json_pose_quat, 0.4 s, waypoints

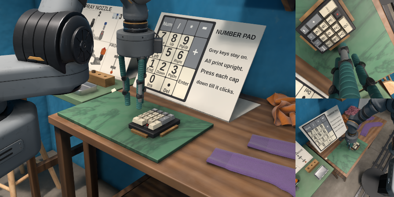R 504 -80 850, 0 0 -100, -99 17 0, 32. Camera -237 -482 1197, 83 41 -37, 44 -90 1
{"arm": {"position": [0.504, -0.080, 0.850], "rotation": [0.002, -0.645, 0.764, 0.001], "gripper": 0.032}}

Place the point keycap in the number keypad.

{"arm": {"position": [0.593, 0.015, 0.849], "rotation": [0.002, -0.802, 0.597, 0.000]}}
